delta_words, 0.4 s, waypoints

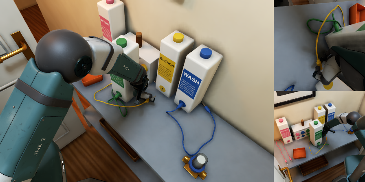R 57 725 483, 67 74 -6, -60 60 53, 4, tips 19 33 106, 18 59 108, 6 45 62. Base. Camera 760, -1 80 60, 100 1 0

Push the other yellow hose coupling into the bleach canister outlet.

R right 1 down 3 away 5 ccw 1 close 4t500506496i502491496m500500500 B500500500
